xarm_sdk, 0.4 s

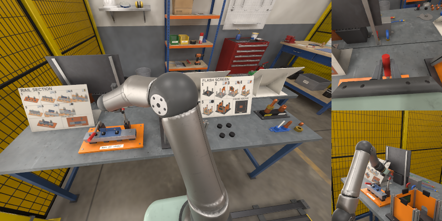R 604 324 210, 77 -2 -64, -3 -100 0, 18. Base. Camera 15 138 659, 74 -10 -67, -14 -99 0
arm.set_servo_cartesian([603.7, 323.9, 210.4, -179.9, -50.0, -1.6])
arm.set_gripper_position(138)
base.move(0.0, 0.0, 0.0)

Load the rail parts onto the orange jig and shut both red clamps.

arm.set_servo_cartesian([549.7, 325.9, 211.7, -179.9, -50.1, -1.6])
arm.set_gripper_position(115)
